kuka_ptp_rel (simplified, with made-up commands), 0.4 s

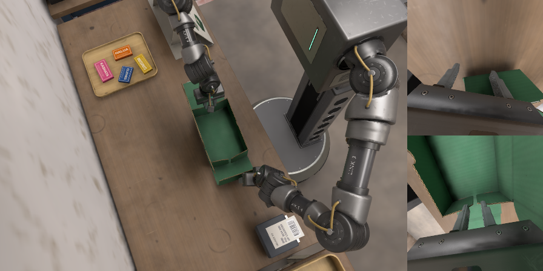R joints 74 6 -113 97 -67 -19 93, 406 -52 84, 2 1 -100, 100 -3 2, 27. L joints 58 56 -108 113 -34 -28 22, 366 290 46, 15 -25 -96, 94 -27 22, 69. Torso joints 868. Base. Camera 557 523 1325, -6 -34 -94, -94 34 -6

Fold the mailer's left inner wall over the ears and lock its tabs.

R: PTP_REL {A1 0.04, A2 -0.16, A3 0.08, A4 -0.49, A5 -0.23, A6 0.50, A7 0.09}
R: GRIP(28.4)
L: PTP_REL {A1 3.44, A2 -3.27, A3 -3.38, A4 5.84, A5 -0.60, A6 -15.10, A7 -16.38}
L: GRIP(69.9)
